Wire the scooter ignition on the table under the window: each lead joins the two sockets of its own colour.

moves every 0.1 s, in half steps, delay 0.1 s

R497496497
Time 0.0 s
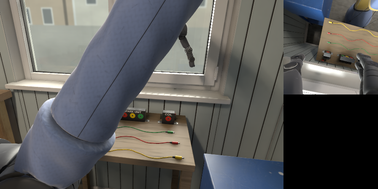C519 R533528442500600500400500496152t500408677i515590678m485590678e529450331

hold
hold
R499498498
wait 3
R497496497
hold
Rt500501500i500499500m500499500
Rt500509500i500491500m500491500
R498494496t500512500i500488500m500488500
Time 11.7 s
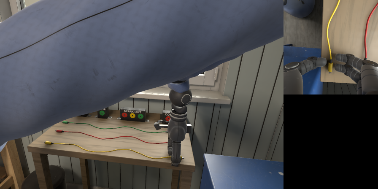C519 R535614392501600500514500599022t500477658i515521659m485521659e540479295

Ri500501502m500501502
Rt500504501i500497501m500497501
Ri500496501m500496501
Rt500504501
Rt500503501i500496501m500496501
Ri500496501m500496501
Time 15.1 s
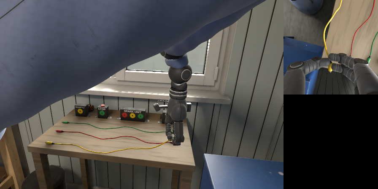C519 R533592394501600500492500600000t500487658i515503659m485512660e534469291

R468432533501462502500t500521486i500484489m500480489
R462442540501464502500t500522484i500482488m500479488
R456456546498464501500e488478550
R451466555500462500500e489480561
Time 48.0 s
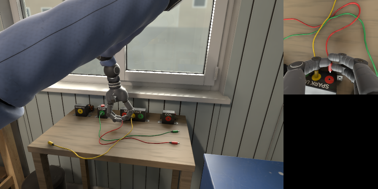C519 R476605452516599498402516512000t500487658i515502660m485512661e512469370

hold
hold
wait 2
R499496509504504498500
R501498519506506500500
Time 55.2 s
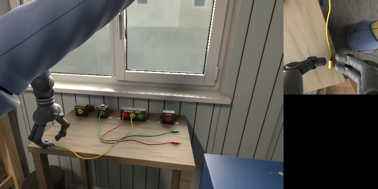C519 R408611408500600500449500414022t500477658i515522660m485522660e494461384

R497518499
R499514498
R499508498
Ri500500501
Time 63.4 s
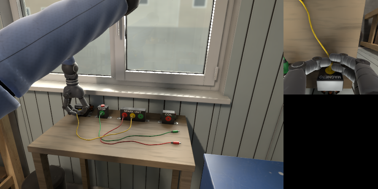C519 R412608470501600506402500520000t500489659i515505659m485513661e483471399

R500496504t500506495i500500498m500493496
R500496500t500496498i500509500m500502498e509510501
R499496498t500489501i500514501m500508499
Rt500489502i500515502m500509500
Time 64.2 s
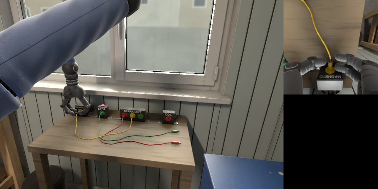C519 R412607470501600506402500520023t500476659i515522660m485522660e484471399

R499494498
R498480494500504500500
R498464490500510500500
R502446484500514500500
R515438479498516501500
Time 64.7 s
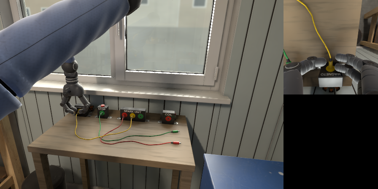C519 R412604470501600506403500523023t500476658i515522660m485522660e485470398

R544442475498522501500
R571456473498526501500
R592474472498526501500
R601490473498526501500e572528449
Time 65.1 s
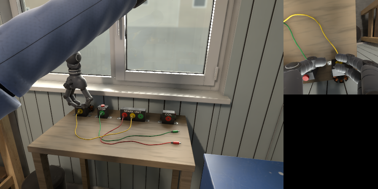C519 R421593465501600505408499538023t500476658i515522660m485522660e493466388

R606498473497528499500e572534449
R607498475497528499500e567534448
R605498476497528499500e563532448
R604498474497528499500e553518445
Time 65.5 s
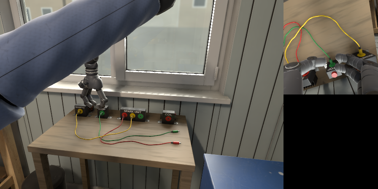C519 R444592460501600504417499556023t500476658i515522660m485522660e509472376

R604498474499528498500e542504444
R605496476499528498500e533494443
R607498475497526499500e530498446
R605498476497526499500e532508448
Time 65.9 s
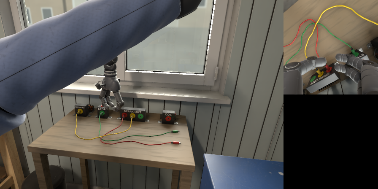C519 R467592455501600502431499572023t500476658i515522660m485522660e520474362

R607498475499528498500e526500448
R607498475499528498500e527504450
R607496475500528500500e520498455
R607498475498528501500e514494460
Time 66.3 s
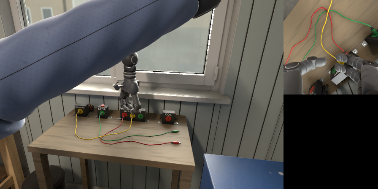C519 R490592450501600501446499584023t500476658i515522660m485522660e527475350

R605496476499528498500e518506464
R604498474499528498500e513502469
R605500476499526498500e504492474
R597500477499524498500e507500480
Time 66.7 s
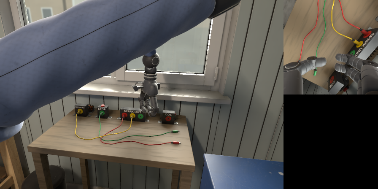C519 R514592445500600501466499594023t500476658i515522660m485522660e531475340

R585512480499524498500e516522487
R570526482500520500500e518532492
R555538486499512498500e515534500
R538538488e513532505
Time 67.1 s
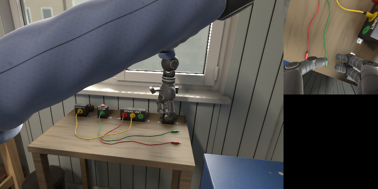C519 R533595441499600500482500598023t500476658i515522660m485522660e534477335

R527534491e511528506
R517526493e509522507
R507516495e505516507
hold
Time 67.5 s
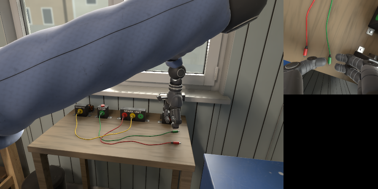C519 R540603440500600500484500599023t500476658i515522660m485522660e536482335

R499496498500500500500
hold
hold
hold
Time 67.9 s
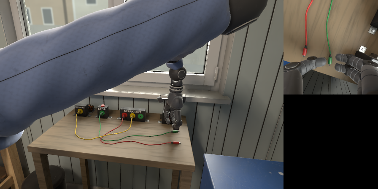C519 R540604440500600500484500599023t500476658i515522660m485522660e536482335

hold
R498510496
R500522496
R502532495
R500532496
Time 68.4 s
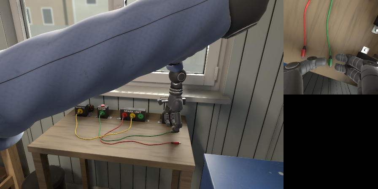C519 R540608440500600500484500599023t500476658i515522660m485522660e537484335

R498528496
R497520499
R497516499
R499512498
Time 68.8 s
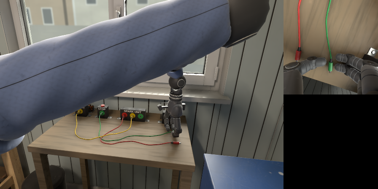C519 R540614440500600500484500599022t500477658i515522660m485522659e538488336

R498512496i500500501m500500501
Rt500501501
Rt500500501m500501501
Rt500502500i500499500m500499500
Rt500504499i500498500m500498500
Rt500505499i500497500m500497500
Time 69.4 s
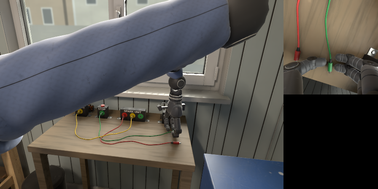C519 R540614440500600500484500599021t500477657i515521659m485521659e538489337

Ri500497500
hold
Rt500499501i500499501m500500501
R500504494i500500501
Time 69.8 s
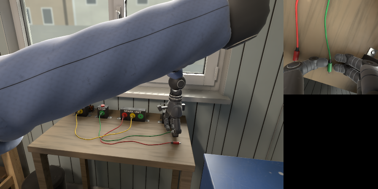C519 R540614440500600501484499599015t500481656i515519658m485519658e538489336

R500502494t500498502i500501502m500501502
Rt500497502
R500502494m500502502
R500502494i500502501
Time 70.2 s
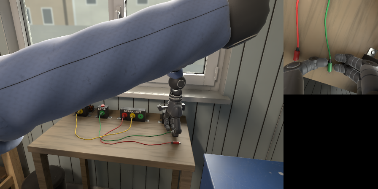C519 R540614440500600501484499599016t500481657i515519659m485519658e538489336

hold
Rt500498501
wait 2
R498498496
R498494494
R498494494
R495496493
R495500493t500499501i500501501m500501501
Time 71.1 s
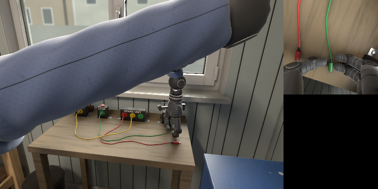C519 R540614439500600500484500599020t500478658i515521659m485521660e538488336

R497504497
hold
R498504496t500499501m500502501
hold
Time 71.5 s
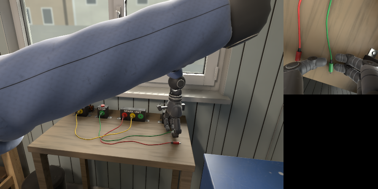C519 R540614439500600500484500599020t500478658i515521660m485521659e538488336

hold
Rt500504501i500496501m500496501
hold
Ri500495501
Rt500503500i500495500m500495500
Rt500503500i500495500
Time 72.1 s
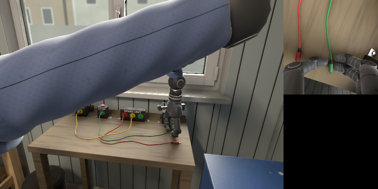C519 R540614439500600500484500599014t500481658i515518660m485518660e538488336

Ri500495500m500496500
Rt500503501i500496501m500496501
Rt500500501i500496501m500496501
Rt500498501i500496501m500501501
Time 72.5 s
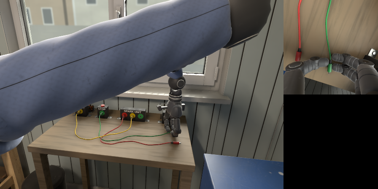C519 R540614439500600500484500599006t500484658i515512660m485513659e538488336

Rt500499500i500501500m500500501
Rt500503499i500499499m500498499
R498504496t500506497i500497498m500496498
Rt500508497i500495498m500494498
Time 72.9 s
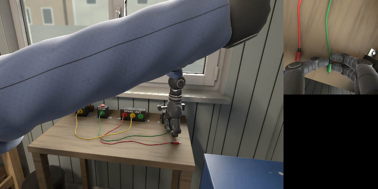C519 R540614439500600500484500599005t500484658i515510659m485513659e538488336

hold
hold
hold
R498496496t500511494i500492496m500490496
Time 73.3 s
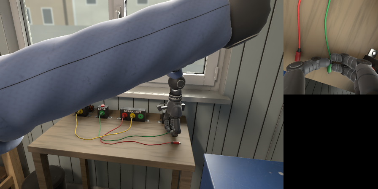C519 R540614439500600500484500599001t500486657i515508659m485512659e538489336

R498486496t500518489i500486492m500484492
R495472498500498500500t500520486i500485490m500481489
R489460500502492499500t500517488i500488492m500483491
R483454501503480501500t500514491i500491494m500485493
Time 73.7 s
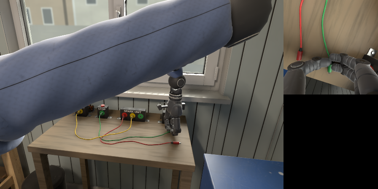C519 R540613439500600500484500599000t500488657i515505658m485512659e538487335

R477454501504468500500t500511493i500493496m500488495e490470496
R470456502504462500500t500509495i500495497m500490496e487466495
R466460501503460503500t500511493i500493496m500488494
R462470503503460503500t500514491i500491494m500485493
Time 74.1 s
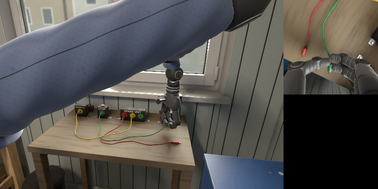C519 R535603440500600503463497593000t500488658i515505658m485512660e536480333

R458476504505462502500t500516490i500489494m500484492
R454484504504462505500t500518488i500487492m500482491
R452490505504462505500t500520486i500486491m500480489
R450494506504462505500t500521485i500485490m500479488
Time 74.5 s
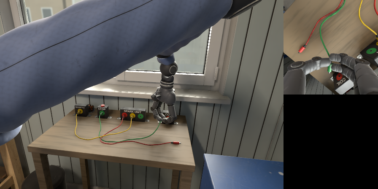C519 R527598441496600505438494578000t500488658i515505659m485512660e534476332

R452496505503462503500t500520486m500480489
R452498505503462503500t500517488i500488492m500483491
R450498506504460505500t500519487m500482490
R452500505502462506500i500487492
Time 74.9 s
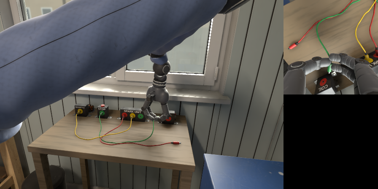C519 R516598442493600505419491557000t500488658i515504659m485511660e532474334

R455500506502462506500t500515490i500490494m500485492e488492524
R454502508502462506500t500514491i500491494m500485493
R452504509502462506500t500512493i500493496m500488495
R455510512502466506500
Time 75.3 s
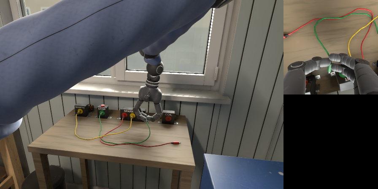C519 R506599444488599504406487531000t500488658i515505659m485511660e529471338

R460516514502472504500
R476522516501484502500t500514491i500491494m500485493
R487522516t500511493i500493495m500488494
R495512509
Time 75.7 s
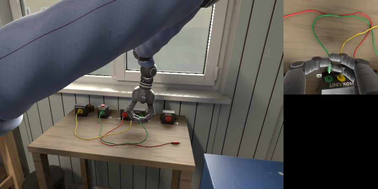C519 R498603448485599501402485512000t500488659i515505659m485512661e527471345

Ri500493496
hold
hold
hold
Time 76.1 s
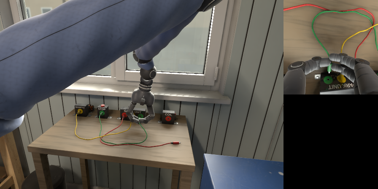C519 R498605449484599501402484511000t500488659i515505660m485512661e527472347

hold
hold
R499496507504502500500
R501496517508502499500
R500496522508502499500
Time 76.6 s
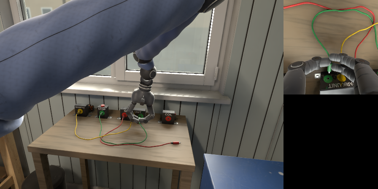C519 R498605450484599504402484512000t500488659i515505660m485512661e527472346

R500496522508502499500
R501500517
R501502513
R499502509
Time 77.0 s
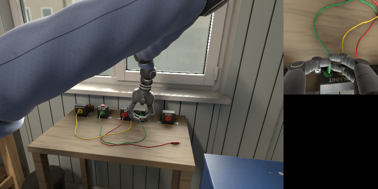C519 R498606455485599508402484512000t500488659i515505660m485512661e528474347

R500502504
R499502503
R499504503
R500502504
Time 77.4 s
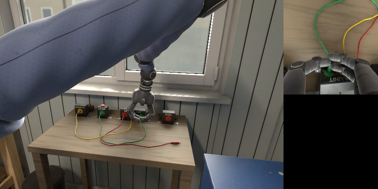C519 R499607456485599508402484512000t500488659i515505660m485512661e527475349

R500498504t500514492i500491494m500486493
R500496506t500516490i500489493m500484492
R501496508t500518488i500488491m500483490
R500496511t500520486i500486490m500481489
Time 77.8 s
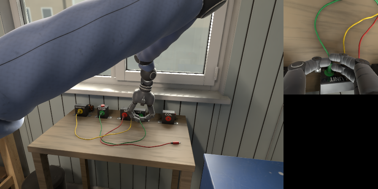C519 R499607457485599508402484512000t500488659i515505660m485512661e527475349

R501496513t500522485i500485489m500479488
R501496513t500522483i500484488m500478487
R500496511
Rt500522484
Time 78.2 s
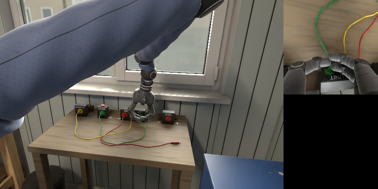C519 R499607458485599508402484512000t500489659i515504659m485512661e526475351

R500496511
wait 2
R500496504t500519486i500487491m500481489
R498496501t500508493i500498496m500492494
R499496498t500494500i500512500m500505499
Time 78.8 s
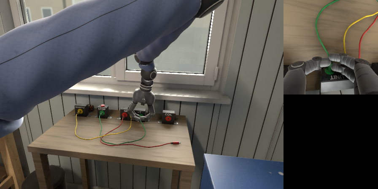C519 R499607458485599508402484512000t500489659i515504659m485512661e526475351

Rt500488502i500517501m500510500
Rt500488502i500517501m500510500
R497496499t500490500i500509501
Rt500498499i500503500m500502500
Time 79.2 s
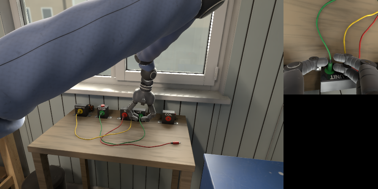C519 R499607459485599508402484512018t500479660i515519660m485520660e527475350

hold
Rt500502500i500499500
hold
R498488496499506498500
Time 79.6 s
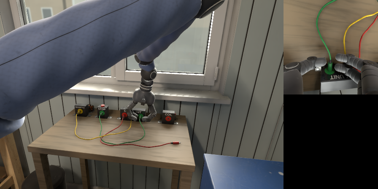C519 R499607459485599508402484512023t500477659i515522660m485522660e527475350

R497474493499514498500
R497458488499522498500
R499448483498530496500
R503444477497534497500
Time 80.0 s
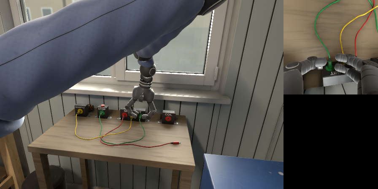C519 R499601457487599509404485524022t500477659i515521660m485522660e527473348

R511448469497534497500
R521458463497536497500e506490467
R530470457495536498500e510496466
R535480455495536498500
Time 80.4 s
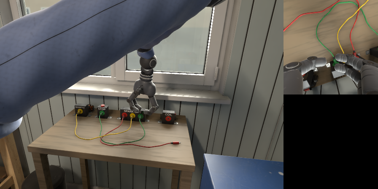C519 R503592451492599510414488549022t500477659i515521660m485522660e529471339

R538492456495534498500
R540496455494534496500
R538498456494534496500
R537498454495536498500
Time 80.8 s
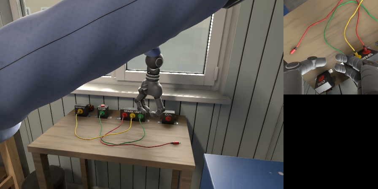C519 R511591442495600509427491568022t500477659i515521660m485522660e532472330

R540498455495536498500
R540496455495536498500
R540496455495534498500
R540500455495534498500
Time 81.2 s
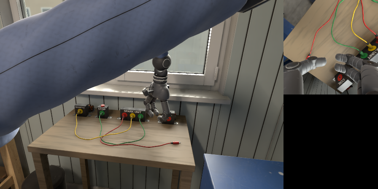C519 R520591433498600506448494585022t500477659i515521660m485522660e535474322

R540506455496536500500
R537514459496536500500
R535522459494536500500
R530528464494532500500
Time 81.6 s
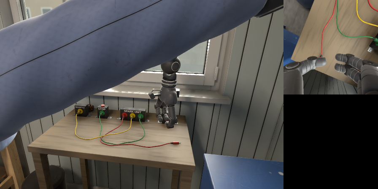C519 R530593423500600503475497597022t500477659i515521660m485522660e538476315

R524534468496526500500
R518534475497518499500
R514530481
R508520488499502498500
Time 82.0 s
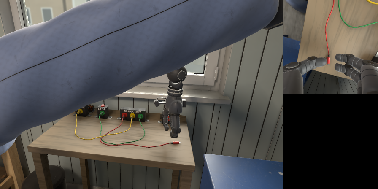C519 R535601417500600501492499600022t500477659i515521660m485522660e540480312

R501508493
hold
hold
hold
hold
